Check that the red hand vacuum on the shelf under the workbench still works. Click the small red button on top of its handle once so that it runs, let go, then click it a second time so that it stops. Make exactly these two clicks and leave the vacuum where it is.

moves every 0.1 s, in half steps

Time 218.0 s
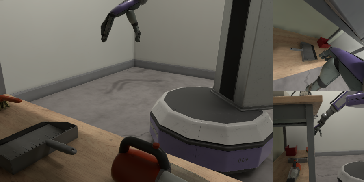C520 R487522443500600500402500480093t515490622i521603619m504605623r487605619l472601598e529457465

R500498502
Rt507504501i500503499m500501500
Rt534523501i501509496m500510498r500504498
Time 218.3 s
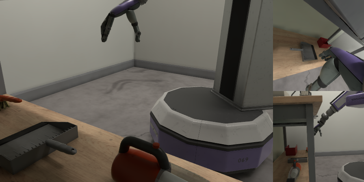C520 R488522443500600500402500480093t516491622i521604619m504605623r487605619l472601598e529456465

Rt556553489i503523487m500522492r498514493l497504497
Rt551578469i505529479m500531485r497523486l494509493
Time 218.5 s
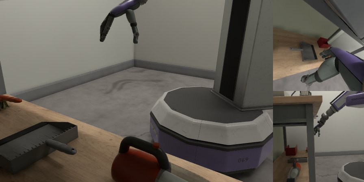C520 R488522443500600500402500480088t550512623i522614614m504616620r487611617l471602598e529456465

Rt515586455i504526478m501534477r496529478l491515487
Rt485565462r497520483l492515485
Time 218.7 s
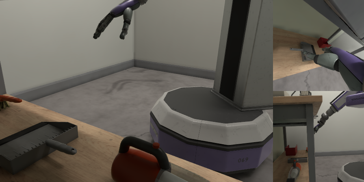C520 R488522443500600500402500480053t581568594i526634599m504638608r485629606l466611592e529456465

Rt480532482i501503497m500509492l495506494
Rt488509497i499495506m500501498r499505495l498502498
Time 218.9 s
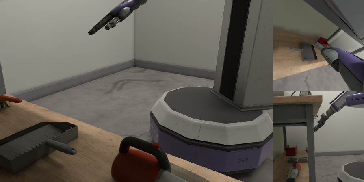C520 R488522443500600500402500480030t564599576i526639594m505648599r483638596l461619584e529456465

Rt495493507i494476520m499478517r500494505l499499501
Rt491479512i491447527m499432522r501459522l501481514
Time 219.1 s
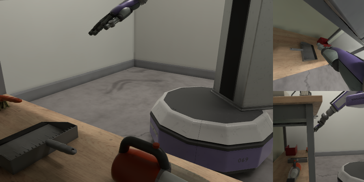C520 R488522443500600500402500480023t559599579i524631603m504643604r483639596l461618584e529456465

Rt481465509i493425518m501405501r506411509l510443516
Rt470457498i497441506m503416471r508406478l516424495
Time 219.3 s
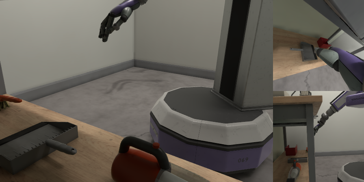C520 R488522443500600500402500480000t550581589i517587623m505583622r485595617l464595600e529456465

Rt473466492m500454466r506438467l515437474
Rt483479494i500490498m500486484l513471475
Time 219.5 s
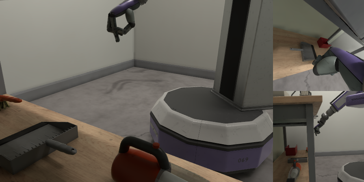C520 R488522443500600500402500480000t531555584i517557621m505541595r490538592l473541588e529456465

Rt491490498i500496499m501495492r501495492l508492484
Rt496496498i500496499m501498496r501497493l503498493
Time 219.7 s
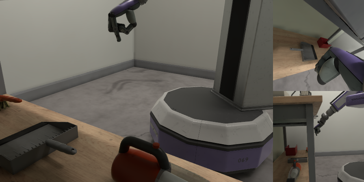C520 R488522443500600500402500480000t524547581i517554620m505538591r491533585l480533576e529456465

R500502500i501496499r500498493l502499495
R500510500t499499499i501496499l500499498e498510498
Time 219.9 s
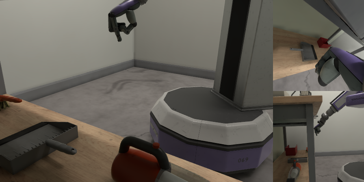C520 R488522443500600500402500480000t522546580i517552620m506537588r491532580l481533572e529457465

R500520502i500498499e498520500
R500530502i500499500e500532502
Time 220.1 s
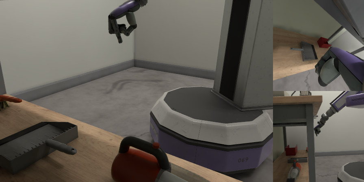C520 R488523443500600500402500480000t522545580i518550619m506537588r491532578l481532571e529459465

R500538502e500540500
R500548500e500550500
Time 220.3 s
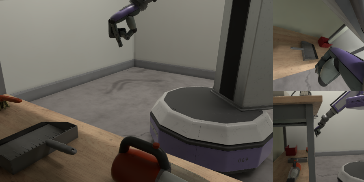C520 R488528443500600500402500480000t522545580i518550619m506537588r491531578l480532571e529462465

R500558502e498558500
R500558502e498558500
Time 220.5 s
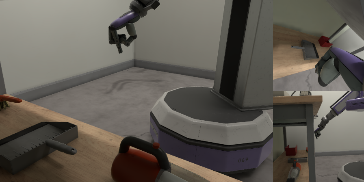C520 R488534443500600500402500480000t522545580i518550619m506537588r491531578l480532571e529468465

R498554502e498556500
R498548500e498550500
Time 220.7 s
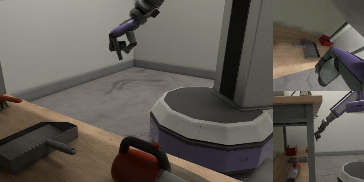C520 R488539443500600500402500480000t522545580i518550619m506537588r491531578l480532571e529474465

R500548500e500550500
R500546502e500548500
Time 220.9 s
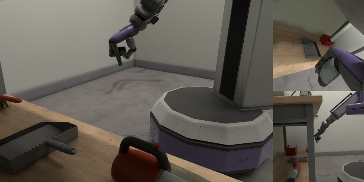C520 R487543443500600500402500480000t522545580i518550619m506537588r491531578l480532571e529478465

R500546502e500548500
R500548502e500548500
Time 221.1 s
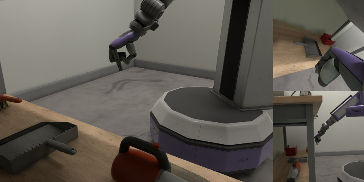C520 R487548443500600500402500480000t522545580i518550619m506537588r491531578l480532571e529483465

R500542500e502544498
R500542500e500544500
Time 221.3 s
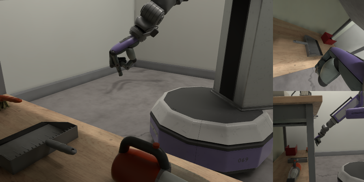C520 R488553443500600500402500480000t522545580i518550619m506537588r491531578l480532571e529488465

R500544500e500546500
R500546502e500548500
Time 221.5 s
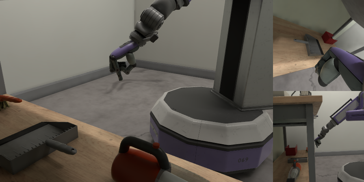C520 R487558443500600500402500480000t522545580i518550619m506537588r491531578l480532571e529492465

R500544502e500546502
R500544502e500544500
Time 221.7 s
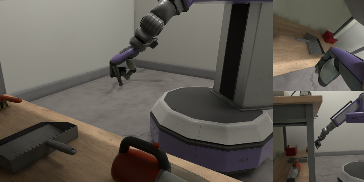C520 R488562443500600500402500480000t522545580i518550619m506537588r491531578l480532571e529497465

R500540502e498540500
R500540500e500542500
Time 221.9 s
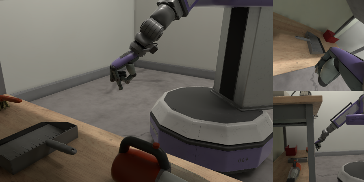C520 R488567443500600500402500480000t522545580i518550619m506537588r491531578l480532571e529501465

R500542500e500544500
R500544500e500546500
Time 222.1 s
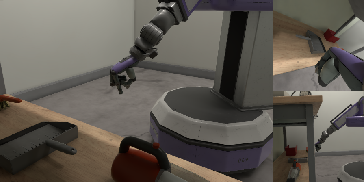C520 R488571443500600500402500480000t522545580i518550619m506537588r491531578l480532571e529505465

R500544502e500546500
R500540502e500542502
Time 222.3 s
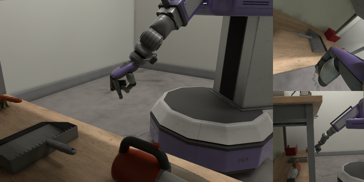C520 R488575443500600500402500480000t522545580i518550619m506537588r491531578l480532571e529510465

R498534502e500538502
R498524500e498528502
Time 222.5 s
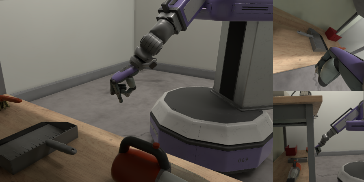C520 R488579443500600500402500480000t522545580i518550619m506537588r491531578l480532571e529513465

R500514500
hold
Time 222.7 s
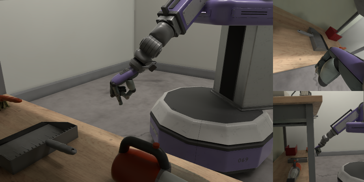C520 R487580443500600500402500480000t522545580i518550619m506537588r491531578l480532571e529515465

hold
hold
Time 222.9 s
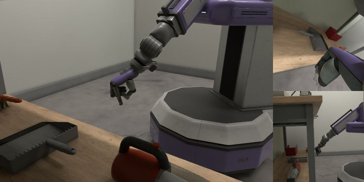C520 R488581443500600500402500480000t522545580i518550619m506537588r491531578l480532571e529515465

hold
R506492480498498500500
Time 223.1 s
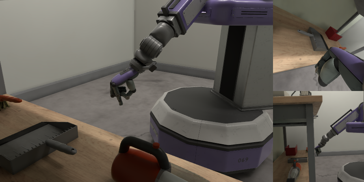C520 R488581443500600500402500480000t522545580i518550619m506537588r491531578l480532571e529515465

R512484456498496502500
R521474430497494503500
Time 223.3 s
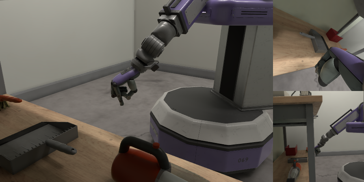C520 R489579437499600500402499478000t522545580i518550619m506537588r491531578l480532571e530514463

R525468412495494505500
R530462399493492506500
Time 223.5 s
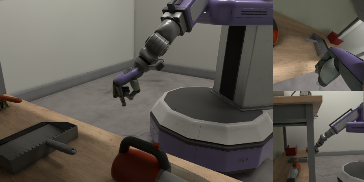C520 R492576428497600498403497476000t522545580i518550619m506537588r491531578l480532571e532513457

R533460394493492506500
R535460393493492506500
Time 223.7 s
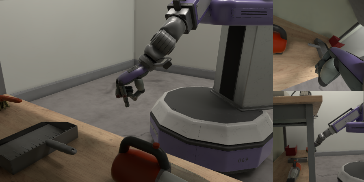C520 R495572418495600496404494474000t522545580i518550619m506537588r491531578l480532571e535510449

R535460393493492506500
R537462391494492508500
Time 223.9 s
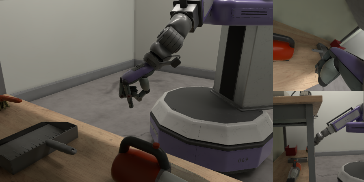C520 R498568407493600494404492472000t522545580i518550619m506537588r491531578l480532571e538508442

R537462391492492508500
R535464392491490506500
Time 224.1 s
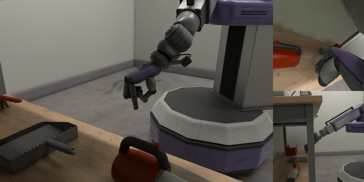C520 R502564396490599492406488469000t522545580i518550619m506537588r491531578l480532571e542507434

R535468392491490506500
R532478388491492506500
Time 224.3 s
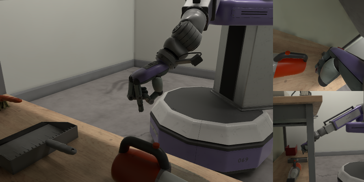C520 R504562388489599490407486467000t522545580i518550619m506537588r491531578l480532571e544505426

R532488388491492506500
R526502398493492506500
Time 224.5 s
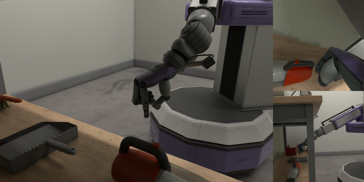C520 R508561374487598486408483465000t522545580i518550619m506537588r491531578l480532571e547505417

R521510411493492506500
R515512431495494503500
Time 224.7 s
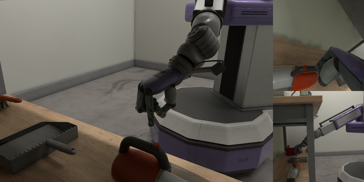C520 R510562365485598484409480463000t522545580i518550619m506537588r491531578l480532571e549508410

R509510451497496503500
R504506474
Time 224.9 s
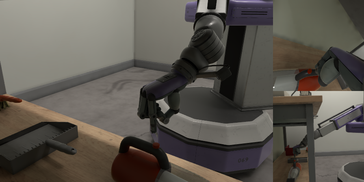C520 R511563361485597484410480462000t522545580i518550619m506537588r491531578l480532571e549509406

R502502491498498500500
hold
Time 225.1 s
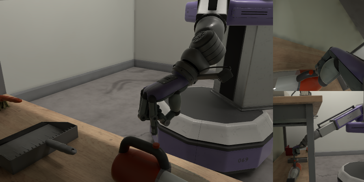C520 R511563360485597483410479462000t522545580i518550619m506537588r491531578l480532571e550510405

hold
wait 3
R498498502
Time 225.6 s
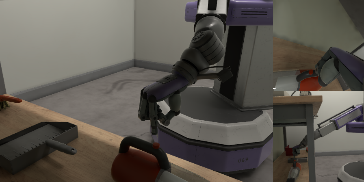C520 R511563360485597483410479461000t522545580i518550619m506537588r491531578l480532571e549510405

hold
hold
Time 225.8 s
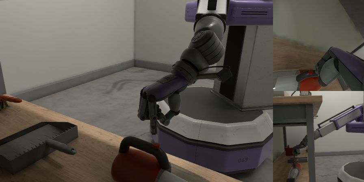C520 R511563361485597483410479461000t522545580i518550619m506537588r491531578l480532571e549510405

hold
R500500500
R502504500
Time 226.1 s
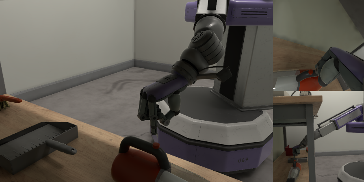C520 R511563361485597483410479461000t522545580i518550619m506537588r491531578l480532571e549510405

R502508500
R502510500
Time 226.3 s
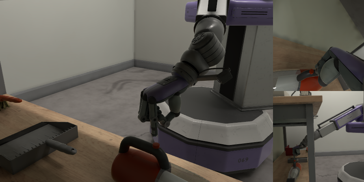C520 R511564360485597483410479461000t522545580i518550619m506537588r491531578l480532571e549511405

R500510500
R500510500
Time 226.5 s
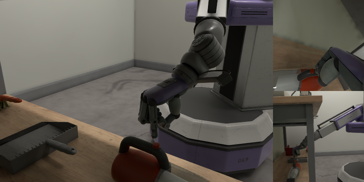C520 R511565360485597483410479461000t522545580i518550619m506537588r491531578l480532571e550512405

R500510500
R500510500
